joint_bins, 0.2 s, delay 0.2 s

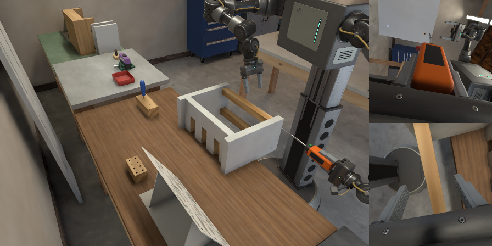R joints 90 15 -105 129 -58 -12 97, 343 -20 292, -7 34 -94, 98 19 0, 77. L joints 2 65 -65 69 15 87 129, 270 412 174, 18 -98 7, -1 7 100, 42. Torso joints 893. Base. Camera 1064 979 937, -27 -76 -59, -94 34 -1

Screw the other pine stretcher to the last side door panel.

128 128 128 128 128 128 128 179 128 128 128 128 128 128 128 74 128 128 128 128
